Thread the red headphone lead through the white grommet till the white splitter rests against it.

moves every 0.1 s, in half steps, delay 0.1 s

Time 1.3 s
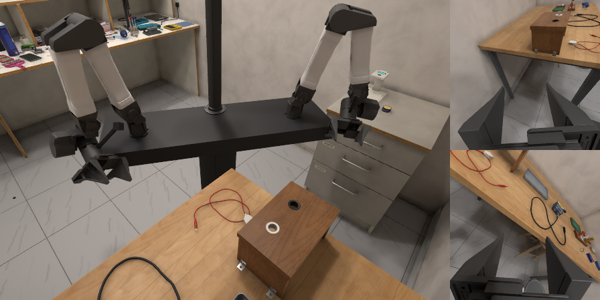C540 R423629377554538425455437436075 L600627412470547417406502535075

hold
R506504504497490512500 L498508494505502486500
R516510509493476530496 L495520486512506465497
R529514513486460547500 L483528475517512445500
R535512512479444563497 L464528464523518429500
R539512510473436569500 L452528458524522423500
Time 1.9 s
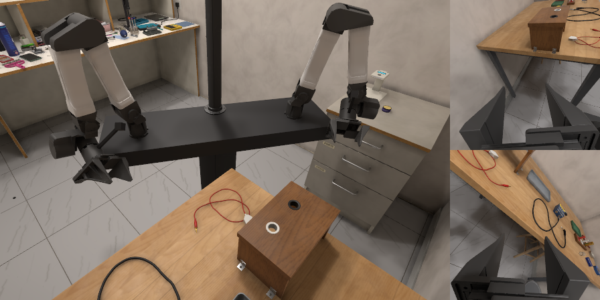C540 R426630377557541429467432434068 L597629410471553420409512540072

R538510508471434567497 L442526457526524421497
R538510508469434566500 L436526461526524421500
R536510508469434562500 L432526467528524421500
R536508506467434560500 L434518465526526419500
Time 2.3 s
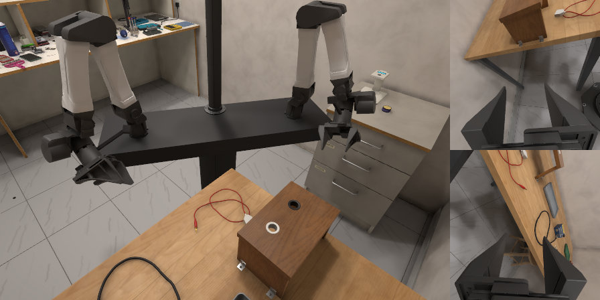C540 R432630377563549440507419441065 L584630404479568430429538559069

R532506502465434558495 L440506461524528415496
R532506500463432556500 L440508463524532415500
R532504498461432556497 L438520469530538412500
R532502498459432554500 L434518467528544413500
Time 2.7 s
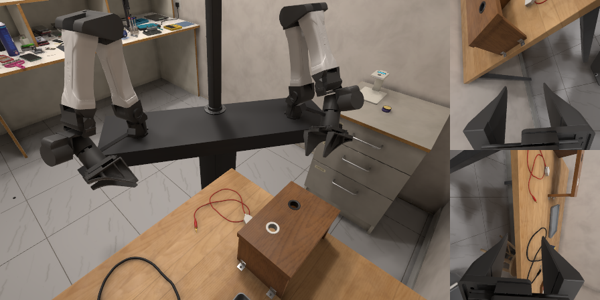C540 R439631377567556451541417462057 L569631398490578438462554575065

R532500496456432552500 L428516467526550411496
R530498497454430550500 L422514470526556411500
R530498495454430548495 L420508470524562411500
R530498493452430546500 L422502466522564411500
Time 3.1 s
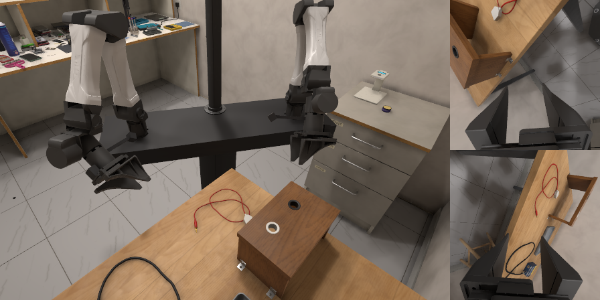C540 R444630377569561461562423490057 L555632394501584446499554584061

R530496493450428544497 L426500461522566411497
R530494493450428542500 L434502461524568411500
R530492491448428541500 L442504461524568411500
R532490490448426539500 L448502456524566409500
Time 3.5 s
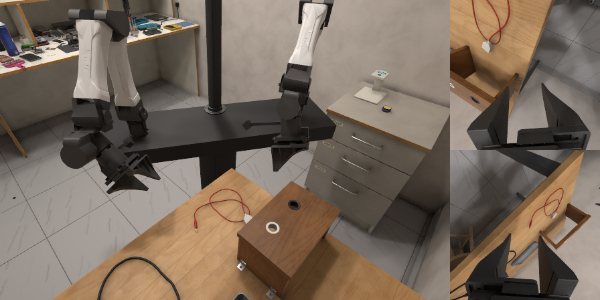C540 R451630376569566471572438531049 L538631386516584449548539579058

R534490490446426537495 L452502450522566409497
R536490490448424535500 L447502440520564413500
R536492490447424533497 L439502429514562419500
R536498490449424532500 L432510417509554436500
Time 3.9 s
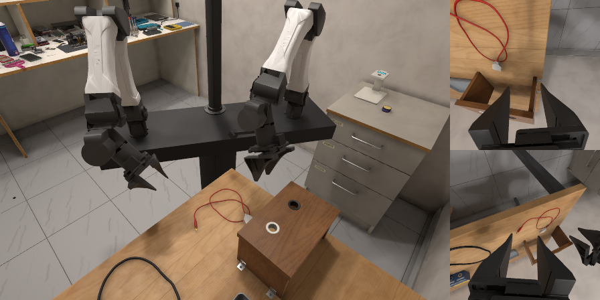C540 R458630376568571479563459565041 L526631376529580447578512562055

R534506490451422530500 L426522409500542456497
R534512492455422530500 L436538407495528480500
R536510492457424528496 L453550406492516500500
R536508494461430524500 L476558415492506510500
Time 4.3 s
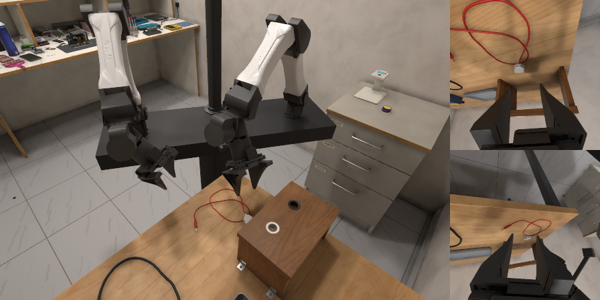C540 R465629375566574486540482590037 L515634364533574441589498546052

R536504498465440520500 L494560426495502512500
R532500500475454513500 L509554439498498510500
R528498503484470509500 L516546457500496506500
R520500503494482504500 L509534474502498502500
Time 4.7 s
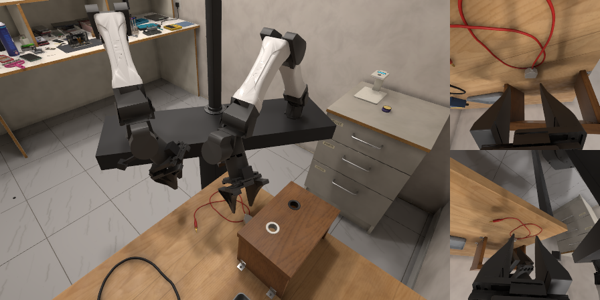C540 R471630375563577492514498599037 L515641356531574440589501546052

L499522484
hold
hold
L493510488500504500496
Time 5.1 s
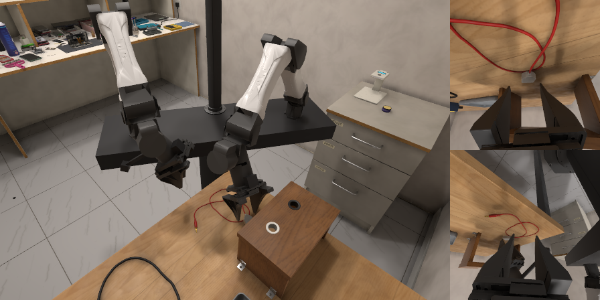C540 R473630376563577494510500599037 L517644355532575441588500548052

L498522490496512492500
L506536494493520482500
L518550495495518480500
L532566502501512480500
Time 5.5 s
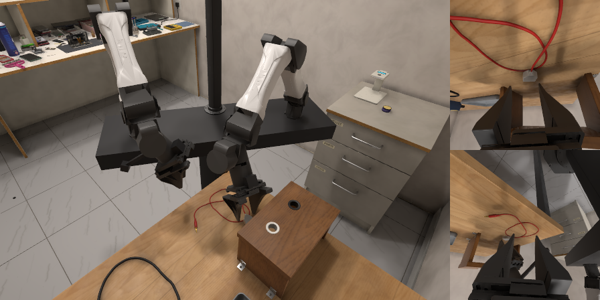C540 R473630376563577494510500600037 L516644353530573438590500544048

L532560502503506486500
L524548495504500492497
L518534495504498494497
L516526495502498496500
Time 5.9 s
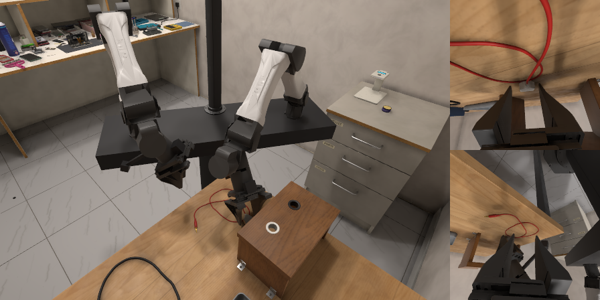C540 R473630376563577494510500600037 L518650354532572438591495541045

hold
L514522497502498496496
hold
L514522497502498496496
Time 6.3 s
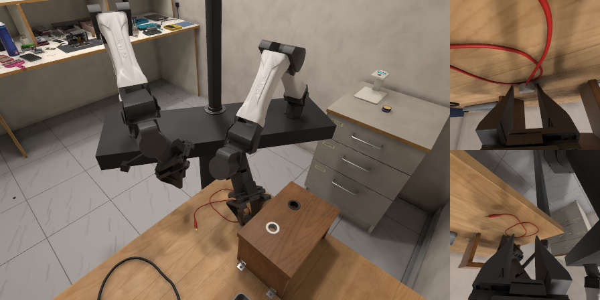C540 R473630376563577494510500600037 L518650354532572438591495541041

hold
L514522497502498496496
hold
L514522497502498496496
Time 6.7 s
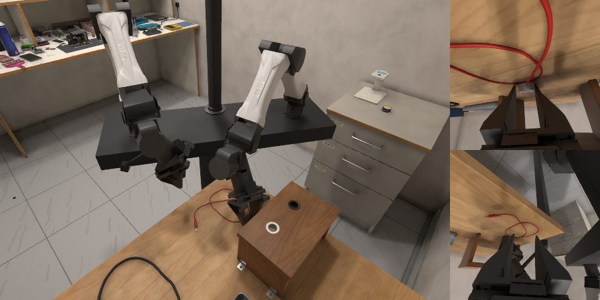C540 R473630376563577494510500600037 L518650354532572438591495542033

hold
L512522497504498496496
hold
L512522499504500496496
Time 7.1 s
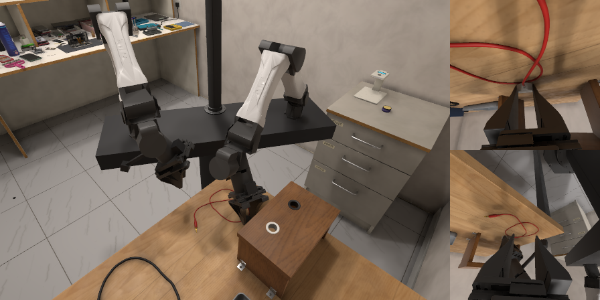C540 R473630376563577494510500600037 L518650354532571438591495542026

hold
L512522499504500496496
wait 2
R504498494498498502500 L511496520506502496500
R509498488496500500500 L508470538506506496500
R531498477492500498500 L502446550504514500500
R558498465488498495497 L499426560502520502500
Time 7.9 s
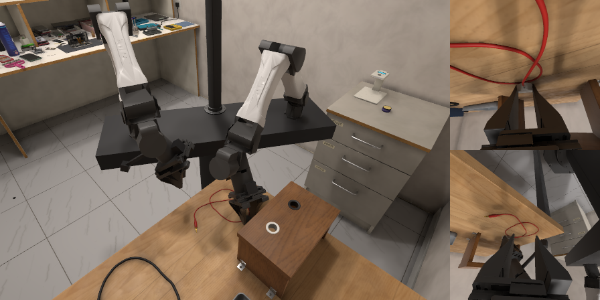C540 R473630376563577494510500600037 L519649356532572438591495541025

R594498461484490491500 L499410560492530508500
R622496460479484487500 L497408556485536513500
R638500461479480485500 L513428571485538513500
R643508467479480485495 L530452589488536509500
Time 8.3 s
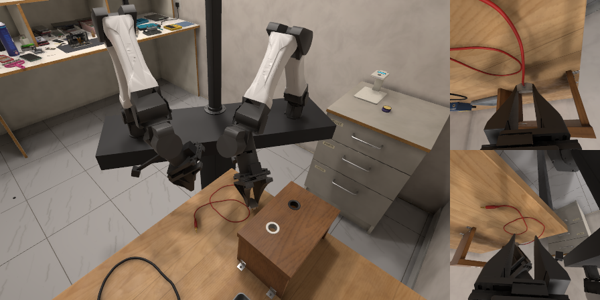C540 R486631374566575496502504600034 L522639366524571434595497531025

R629522474 L533478605494532504500
R611534481490496492500 L530494619498528502500
R586542490494500496500 L514502617500524502500
R566546497498502498497 L499504608500520504500
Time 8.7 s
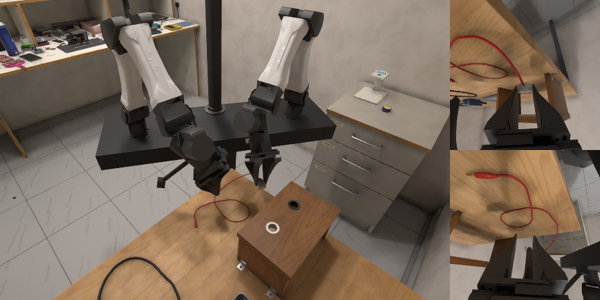C540 R501636374569573499494508599029 L530639383516572432598497520025

R546544502500500502500 L492502578
R530540507504498504500 L490498547
R520528503502498504500
hold
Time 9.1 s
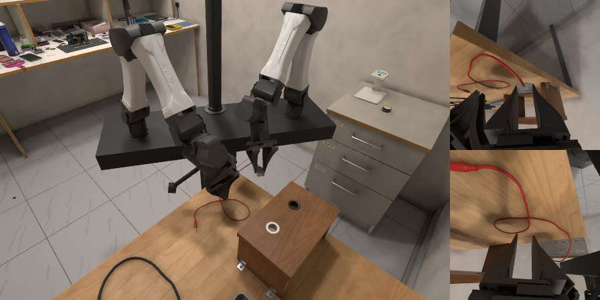C540 R505642376567574502492505600026 L530640393512573432599495513025

hold
hold
R530502493500500492500
R546506492499500486500
R556514495501498484500
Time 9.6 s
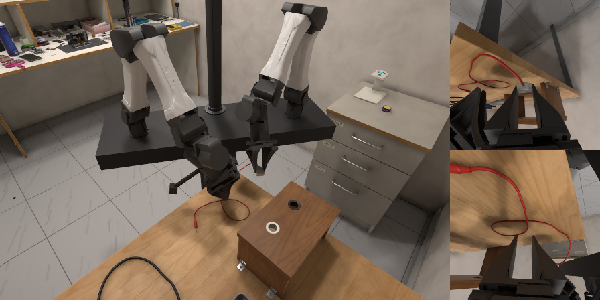C540 R506643376567574502492505600026 L530640393512572432599496513025

R556526503
R535538514506496492500
R511548523508496500500
R497546526510498504500
